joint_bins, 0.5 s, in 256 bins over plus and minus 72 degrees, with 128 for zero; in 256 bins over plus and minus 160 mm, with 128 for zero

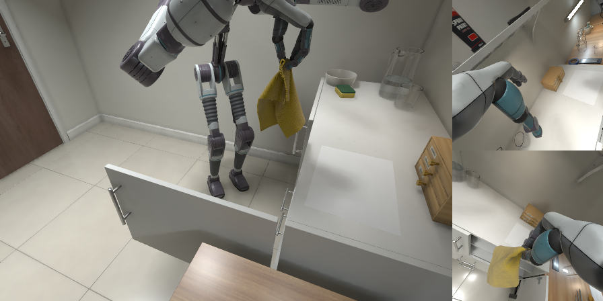R joints 80 34 -36 109 63 -91 8, 722 -94 1140, 2 0 -100, 72 69 2, 0, tips 22 44 154, 31 63 155, 7 61 154. L joints 102 54 -44 121 58 -105 56, 668 263 1326, 17 2 -99, -98 -14 -17, 119, tips 22 14 152, 30 -130 154, 6 -130 154. Torso joints 487. Camera 1300 -513 1333, -76 30 -58, 38 93 -2

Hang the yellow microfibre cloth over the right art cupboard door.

113 147 138 129 138 138 111 0 128 128 128 128 128 128 128 128 128 128 128 128 128 128 128 128 255 128 128 128 128 128 128 128 128 128 128
